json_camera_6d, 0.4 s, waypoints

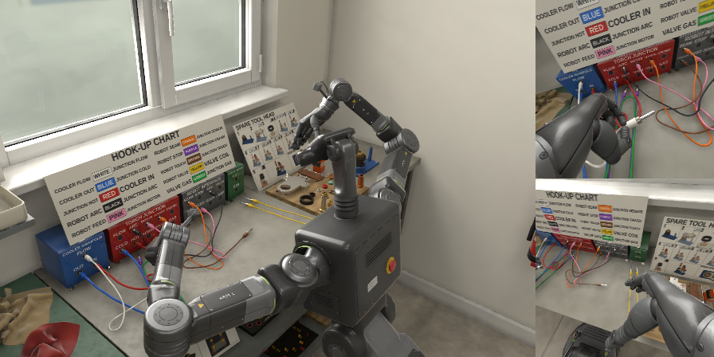R 133 -119 1596, -16 97 -16, -71 0 70, 96, tips 15 -12 123, 21 106 124, 4 106 125, -13 107 122, -28 104 102. L -290 248 1380, 17 69 71, 85 27 -46, 0, tips 18 -38 106, 19 -53 108, 6 -45 62, -10 -42 56, -22 -42 51. Base. Camera 974, 2 -88 -47
{"right": {"position": [0.133, -0.119, 1.596], "rotation": [-0.686, -0.226, -0.692, -0.709, -0.005, 0.705], "gripper": 0.096, "thumb": [0.015, -0.012, 0.123], "index": [0.021, 0.106, 0.124], "middle": [0.004, 0.106, 0.125], "ring": [-0.013, 0.107, 0.122], "little": [-0.028, 0.104, 0.102]}, "left": {"position": [-0.290, 0.248, 1.380], "rotation": [0.506, -0.678, 0.533, 0.845, 0.266, -0.463], "gripper": 0.000, "thumb": [0.018, -0.038, 0.106], "index": [0.019, -0.053, 0.108], "middle": [0.006, -0.045, 0.062], "ring": [-0.010, -0.042, 0.056], "little": [-0.022, -0.042, 0.051]}, "base": [0.000, 0.000, 0.000]}

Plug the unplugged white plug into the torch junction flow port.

{"right": {"position": [0.134, -0.119, 1.597], "rotation": [-0.686, -0.226, -0.692, -0.709, -0.005, 0.705], "gripper": 0.096, "thumb": [0.015, -0.012, 0.123], "index": [0.021, 0.106, 0.124], "middle": [0.004, 0.106, 0.125], "ring": [-0.013, 0.107, 0.122], "little": [-0.028, 0.104, 0.102]}, "left": {"position": [-0.330, 0.229, 1.393], "rotation": [0.121, -0.741, 0.660, 0.992, 0.075, -0.098], "gripper": 0.001, "thumb": [0.022, -0.063, 0.088], "index": [0.025, -0.030, 0.088], "middle": [0.006, -0.044, 0.063], "ring": [-0.010, -0.042, 0.056], "little": [-0.021, -0.041, 0.052]}, "base": [0.000, 0.000, -0.001]}
